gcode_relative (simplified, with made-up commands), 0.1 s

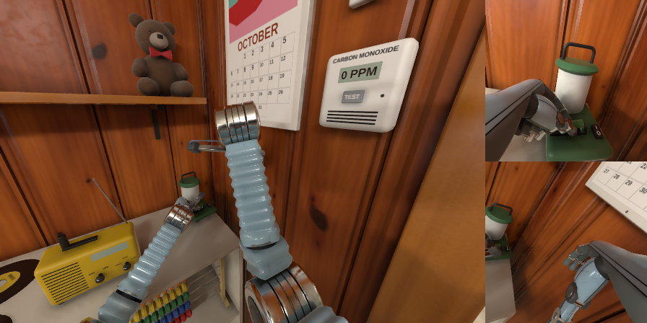R 571 84 278, 0 0 -100, 100 0 0, 108, tips 16 23 126, 25 155 127, 7 155 127, -11 156 122, -28 156 103. L 731 327 52, 63 -41 -66, -55 -83 0, 0, tips 19 -76 127, 17 -103 128, 6 -70 68, -10 -65 58, -22 -62 50. Camera 138 15 491, 93 15 -32, 16 -99 0

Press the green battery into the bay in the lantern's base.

T2 G91 G1 X0.0 Y0.0 Z0.0 A0.0 B0.0 C0.0 S0.3
T2 M100 (middle) 0.7 -0.1 1.0
